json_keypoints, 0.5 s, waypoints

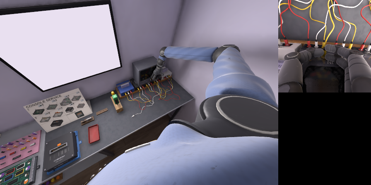R 749 -618 136, 10 -1 -99, 0 100 -1, 2, tips 0 -14 159, 15 10 160, -15 12 161. Base. Head -29 52. Camera 124 -47 926, 54 -29 -79, -48 -88 0
{"arm": {"points": [737.1, -616.9, 255.8, 749.5, -629.0, 136.6, 749.5, -606.9, 136.4], "thumb": [0.0, -13.7, 159.2], "index": [15.2, 9.8, 160.3], "middle": [-15.2, 12.2, 161.3]}, "base": [0.0, 0.0, 0.000], "head": [-0.499, 0.901]}

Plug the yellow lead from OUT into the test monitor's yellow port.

{"arm": {"points": [735.0, -617.8, 258.2, 747.4, -633.4, 138.9, 747.4, -602.4, 138.9], "thumb": [0.0, -19.1, 159.3], "index": [15.2, 15.7, 160.4], "middle": [-15.2, 17.4, 161.5]}, "base": [-0.2, 0.0, -0.001], "head": [-0.501, 0.900]}
